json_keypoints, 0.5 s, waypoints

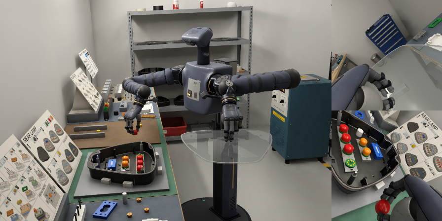R 486 -34 110, 0 0 -100, 95 32 0, 23, tips 15 27 125, 24 65 126, 6 65 125, -10 42 56, -22 41 51. L 332 573 233, 9 16 -98, -49 -85 -19, 7, tips 15 -36 124, 24 -57 125, 6 -58 126, -10 -43 56, -22 -42 51. Base. Camera 1133 1552 734, -45 -84 -29, -88 48 -4
{"right": {"points": [485.9, -34.1, 230.3, 465.1, -41.4, 110.4, 506.0, -27.5, 110.3], "thumb": [14.6, 27.0, 124.6], "index": [23.9, 65.2, 125.9], "middle": [5.8, 65.2, 124.9], "ring": [-9.9, 41.9, 56.1], "little": [-21.6, 41.4, 51.1]}, "left": {"points": [320.4, 553.4, 351.0, 325.1, 561.6, 230.6, 338.3, 584.4, 235.6], "thumb": [15.4, -35.7, 124.0], "index": [24.4, -57.3, 125.0], "middle": [6.0, -57.7, 125.7], "ring": [-9.9, -43.2, 55.6], "little": [-21.7, -41.6, 51.2]}, "base": [0.0, 0.0, 0.000]}

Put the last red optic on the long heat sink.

{"right": {"points": [531.0, 104.7, 220.8, 517.5, 100.5, 100.7, 545.1, 108.5, 100.8], "thumb": [16.7, 45.8, 119.6], "index": [22.4, 54.4, 122.9], "middle": [5.6, 57.5, 122.0], "ring": [-10.4, 41.5, 56.6], "little": [-20.9, 40.5, 51.8]}, "left": {"points": [319.9, 553.0, 353.0, 326.4, 564.2, 233.3, 336.3, 581.2, 237.1], "thumb": [18.0, -55.7, 116.1], "index": [21.5, -46.5, 121.1], "middle": [5.3, -49.0, 121.4], "ring": [-10.0, -43.5, 55.4], "little": [-21.0, -40.8, 51.9]}}
